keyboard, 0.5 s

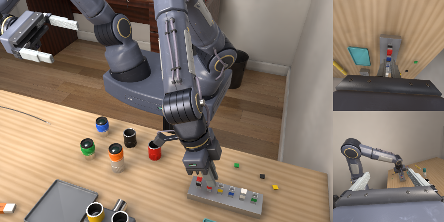R -245 308 636, 95 7 -29, -30 23 -92, 110. L 114 595 464, 36 93 -12, 32 0 95, 12. Camera 662, 0 63 78, 100 0 0

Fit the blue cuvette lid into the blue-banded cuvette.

L> d24 r14 s8 x4
